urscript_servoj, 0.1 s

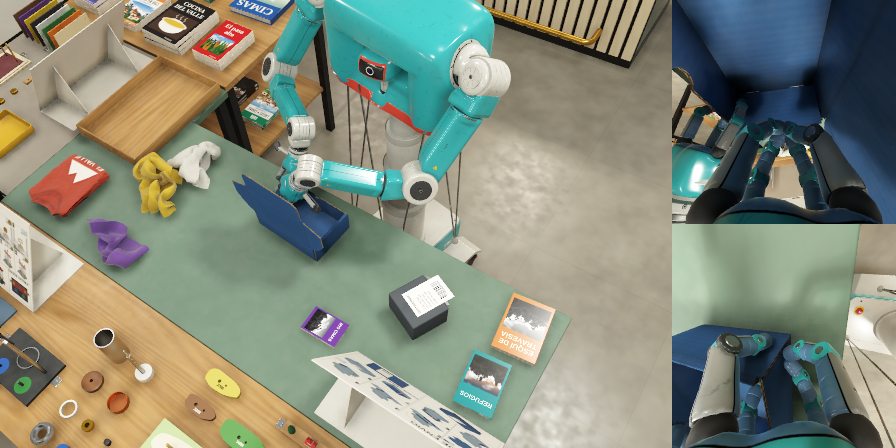R joints 24 25 -55 108 17 -88 -74, 379 -117 31, 34 4 -94, -71 66 -23, 22, tips 0 -26 122, 8 0 118, 0 9 119, -24 0 122. L joints 36 2 -35 83 38 -79 -85, 454 -57 111, 14 -51 -85, 71 65 -28, 0, tips 0 5 123, 7 0 123, 0 -5 123, -7 0 124. Torso joints 544. Base. Camera 994 894 1501, -34 -46 -82, -72 69 -8
servoj([0.4259, 0.4329, -0.9681, 1.8909, 0.2915, -1.5405, -1.2952]) # right
rq_move(210) # right
set_thumb([0.000, -0.026, 0.122]) # right
set_index([0.008, 0.000, 0.118]) # right
set_middle([0.000, 0.009, 0.119]) # right
set_ring([-0.024, 0.000, 0.122]) # right
servoj([0.6284, 0.0274, -0.6064, 1.4451, 0.6602, -1.3847, -1.4826]) # left
rq_move(255) # left
set_thumb([0.000, 0.005, 0.123]) # left
set_index([0.007, 0.000, 0.123]) # left
set_middle([0.000, -0.005, 0.123]) # left
set_ring([-0.007, 0.000, 0.124]) # left
set_torso([0.544])
set_base([0.000, 0.000, 0.0000])

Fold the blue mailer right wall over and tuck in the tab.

servoj([0.4259, 0.4320, -0.9686, 1.8875, 0.2898, -1.5394, -1.2943]) # right
rq_move(244) # right
set_thumb([0.000, -0.013, 0.117]) # right
set_index([-0.001, 0.000, 0.113]) # right
set_middle([0.000, 0.000, 0.113]) # right
set_ring([-0.008, 0.000, 0.114]) # right
servoj([0.6165, -0.0290, -0.6040, 1.3473, 0.6919, -1.2326, -1.5511]) # left
set_thumb([0.000, 0.001, 0.121]) # left
set_index([0.001, 0.000, 0.121]) # left
set_middle([0.000, 0.000, 0.120]) # left
set_ring([0.000, 0.000, 0.121]) # left
set_base([0.000, 0.000, 0.0001])
